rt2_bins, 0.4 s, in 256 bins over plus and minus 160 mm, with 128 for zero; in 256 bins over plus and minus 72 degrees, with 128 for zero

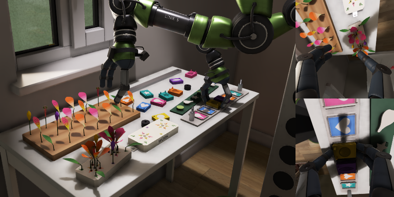R 257 -95 30, 0 0 -100, 100 0 0, 56, tips 0 -37 145, 12 36 147, -12 36 147. L 317 422 221, 24 14 -96, -92 35 -18, 64, tips 0 41 146, 12 -40 147, -12 -40 147. Base. Camera -318 1021 608, 58 -69 -43, -76 -65 4

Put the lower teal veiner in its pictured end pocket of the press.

0 129 128 129 128 128 128 127 128 127 128 128 129 128 128 129 128 128 128 128 128 128 128 125 128 128 128 128 128 128 128 128 128 128 128 128
